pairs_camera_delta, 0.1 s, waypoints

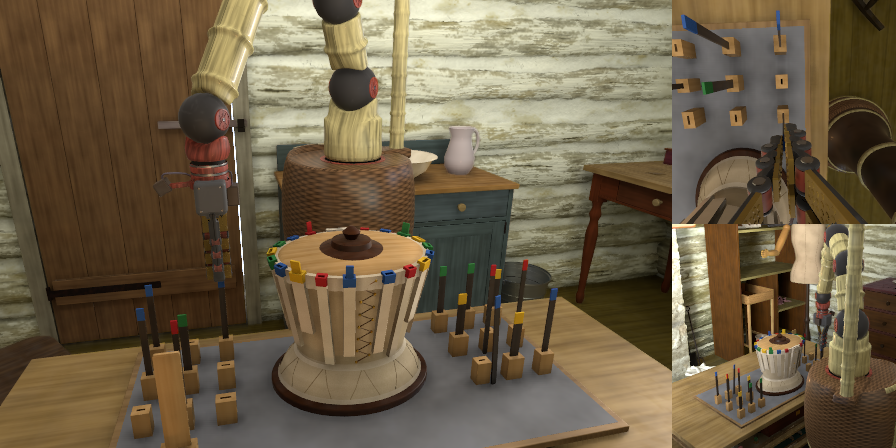R -217 87 854, 0 95 33, -22 -32 92, 2. Base. Camera 551, 0 -95 -32

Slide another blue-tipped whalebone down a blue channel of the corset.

position x=+0 y=-11 z=-4 rotation rx=-0.7 ry=+0.0 rz=+0.0 grip=-2 | base forward=+0 left=+0 turn_left=+0.0
